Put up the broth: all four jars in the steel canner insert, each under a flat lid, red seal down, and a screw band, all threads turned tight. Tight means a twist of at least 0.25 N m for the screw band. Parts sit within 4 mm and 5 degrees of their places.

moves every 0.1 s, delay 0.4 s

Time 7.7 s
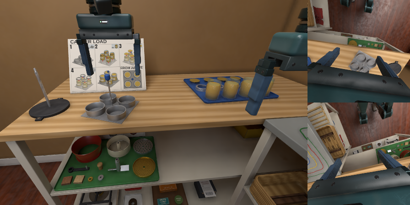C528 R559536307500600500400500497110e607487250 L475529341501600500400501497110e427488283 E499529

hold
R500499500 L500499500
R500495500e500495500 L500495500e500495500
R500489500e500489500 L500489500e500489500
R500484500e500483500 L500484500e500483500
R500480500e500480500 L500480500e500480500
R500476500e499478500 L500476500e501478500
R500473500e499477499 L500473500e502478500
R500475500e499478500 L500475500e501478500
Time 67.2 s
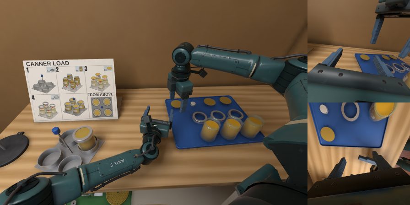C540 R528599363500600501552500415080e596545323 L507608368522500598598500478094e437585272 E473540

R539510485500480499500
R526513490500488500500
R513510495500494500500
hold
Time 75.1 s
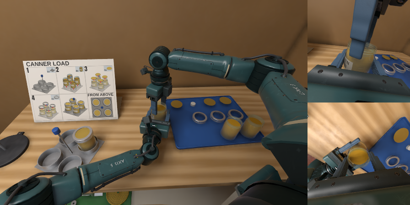C540 R503600361500600499551501586064e574548334 L507609368521500598598500479067e437585272 E473540

hold
hold
R500483500501500500500
R502467501501501500500
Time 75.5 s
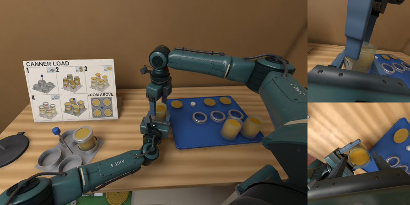C540 R503600361499600499552501586078e574548334 L507609368522500598598500478067e437585272 E473540

R512465507502506500500
R525476515502511501500 L500499500
R537494522502514503500e528494488
R544508525502515503500
R546516526503517503500
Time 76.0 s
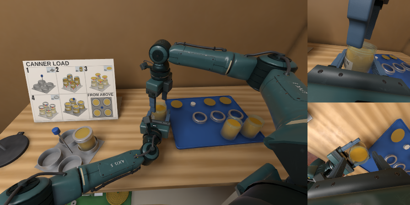C540 R504591361499600501553500585078e576544334 L507609368522500598598500478067e437585272 E473540

R545517526504518502500
R546518526504519502500
R546518526504520502500
R546518527505520502500
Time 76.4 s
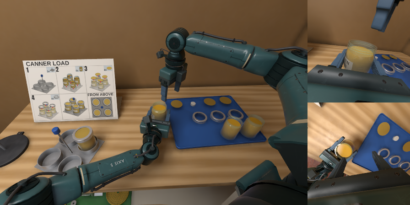C540 R520590371496600504569500572078e588543328 L507609368522500598598500478067e437585272 E473540

R546518527505520502500
R547518526505520501500
R547518526505519501500
R546518526505518501500e505499496
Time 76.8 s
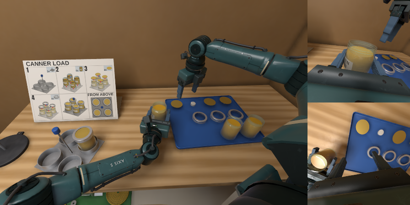C540 R539598382494599511587500549078e597545322 L507609368522500598598500478067e437585272 E473540

R546519526505517500500
R544522524504516500500
R539526521504513500500
R528526516503509500500
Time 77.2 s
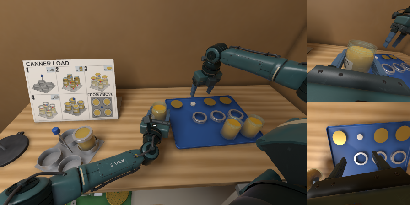C540 R558606394496598518597500523078e600546319 L507609368522500598598500478067e437585272 E473540

R517524509502505499500
R506515504
hold
R499500500
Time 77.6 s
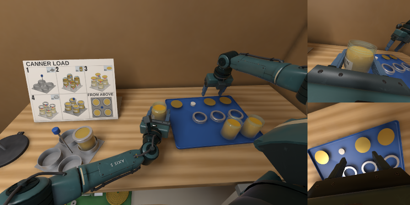C540 R576616404500597524600500501078e598549320 L507609368522500598598500478067e437585272 E473540

hold
hold
hold
hold
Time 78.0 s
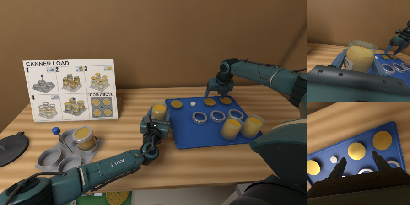C540 R579621406501597525600500498078e597551321 L507609368522500598598500478067e437585272 E473540

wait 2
R497510504
R495520507
R495523507499500501500
R498518506
R500514503
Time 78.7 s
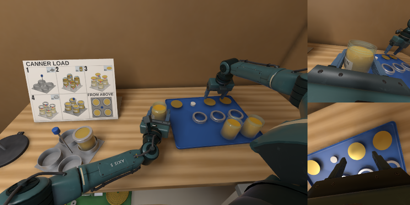C540 R578622407501597525600500498078e596551322 L507609368522500598598500478067e437585272 E473540

R500510502
R500505501
hold
R500500500
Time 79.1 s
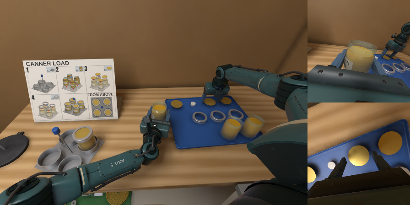C540 R577631409500597524600501498078e591556325 L507609368522500598598500478067e437585272 E473540

hold
R500500500500500500482
hold
hold
hold
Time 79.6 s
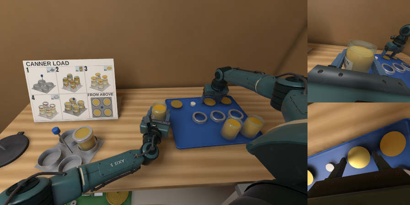C540 R577632410500597524600500498078e590556325 L507609368522500598598500478067e437585272 E473540

hold
hold
R499484500500499499494
R497468499500497499500
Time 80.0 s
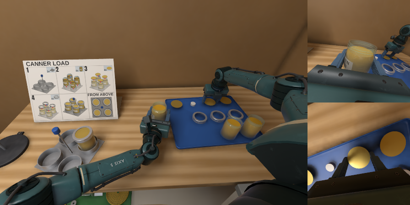C540 R577632410500597524600500498064e590556325 L507609368522500598598500478067e437585272 E473540

R487462491500493500500
R475466482500488500500
R466471476500485500500
R461476473499484501500
R459479471499483501500e509489494
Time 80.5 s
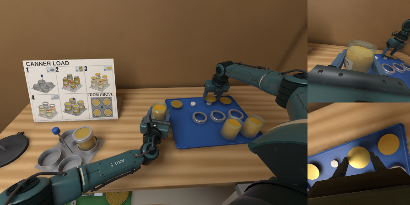C540 R575622408500597525600500503064e594552323 L507609368522500598598500478067e437585272 E473540

R458480471499482500500
R459481471499481500500
R459482471499480501500
R459481471499480501500
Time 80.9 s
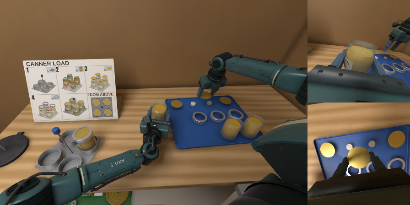C540 R559611397494597524597499526064e601547319 L507609368522500598598500478067e437585272 E473540

R458481470499480500500
R458481470499481500500
R459481470499482501500
R459481471499483501500
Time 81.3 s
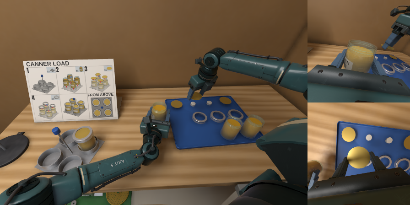C540 R543603384488597521585499552064e602546318 L507609368522500598598500478067e437585272 E473540

R459482471500483500500
R459486470500485500500e484497513
R461491471499488501500e483497513
R470502478499491501500e486501510
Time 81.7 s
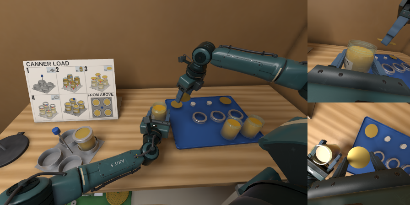C540 R525595371482597517568500573064e598545321 L507609368522500598598500478067e437585272 E473540

R481510486500495500500e490502507
R491509493500498500500e496501503
R497503498e498502501
hold
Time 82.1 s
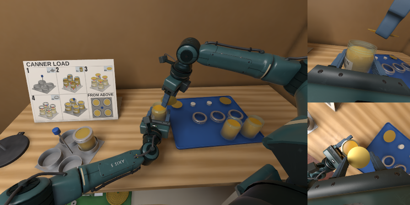C540 R510591360480597513553499585064e592545326 L507609368522500598598500478067e437585272 E473540

hold
hold
hold
hold
